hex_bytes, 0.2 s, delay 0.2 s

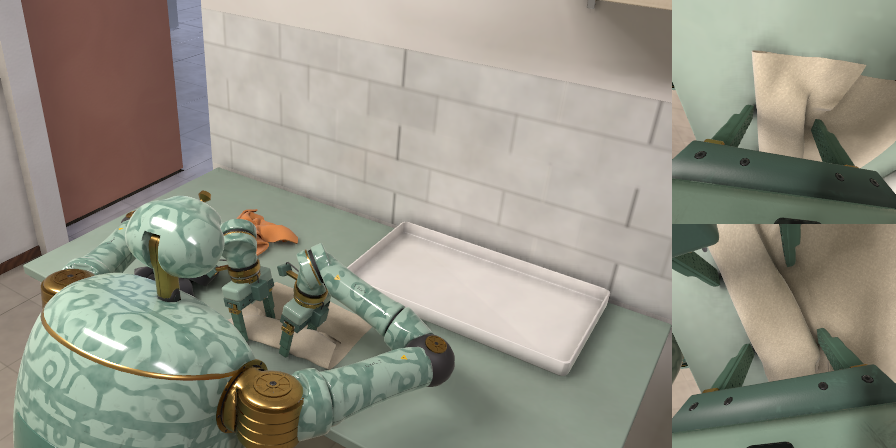R -56 954 1154, -18 98 12, 57 0 82, 89. L -151 954 1197, 17 98 -11, 57 0 82, 82. Base. Camera 972, 1 50 87, 100 -2 0

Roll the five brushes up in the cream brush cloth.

7F87D57FF8008008004818007DE7FC7F87FE8005B7800800800
